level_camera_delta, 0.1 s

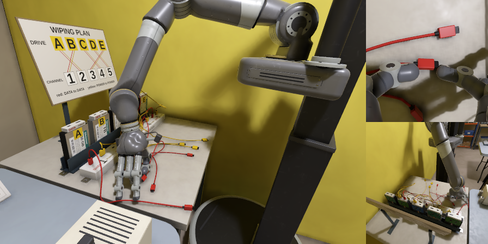R -113 442 515, 24 95 -20, -24 -14 -96, 23, tips 0 -23 157, 30 101 174, 0 24 160, -30 100 175. Base. Camera 454, 3 39 92, 100 -8 0

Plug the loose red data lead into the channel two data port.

R497504501501502505485t500502499i500500500m500495498r500499500 B500500500
